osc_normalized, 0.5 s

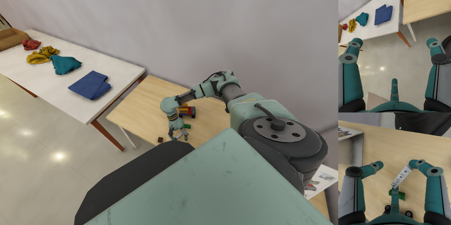R 293 -261 73, -51 -11 -85, 83 17 -52, 68, tips 0 -37 146, 38 23 148, -37 24 148. L 347 465 495, 66 -35 -66, -56 -82 -12, 142, tips 0 82 147, 71 -41 147, -71 -41 147. Base. Head -32 55. Camera 85 -37 757, 49 -31 -82, -53 -85 0

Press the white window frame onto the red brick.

[0.001, 0.000, 0.006, 0.000, 0.000, 0.000, 0.27, 0.000, 0.000, 0.000, -0.033, -0.025, -0.009, 0.027, -0.028, -0.007, 0.000, 0.000, 0.000, 0.000, 0.000, 0.000, -1.00, 0.000, 0.000, 0.000, 0.000, 0.000, 0.000, 0.000, 0.000, 0.000, 0.000, 0.000, 0.000, 0.000, 0.000]
